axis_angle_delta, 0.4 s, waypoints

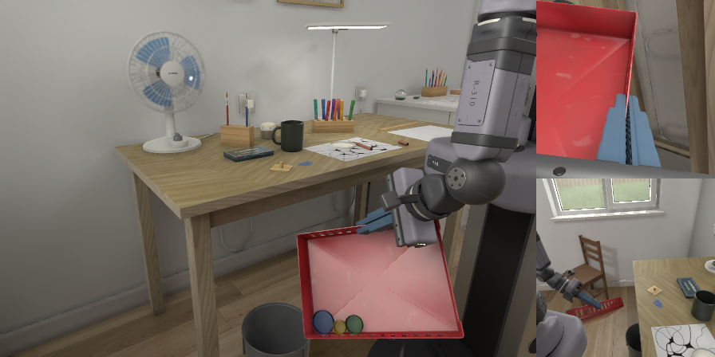R 331 -9 597, 11 -77 -63, -17 -64 75, 2. Camera 698 551 932, -26 -91 -33, -96 28 -1

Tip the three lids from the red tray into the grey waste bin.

position: -0.1 0.1 -3.5; rotation: 0.97 -0.24 0.06 0.2; gripper: 0.0
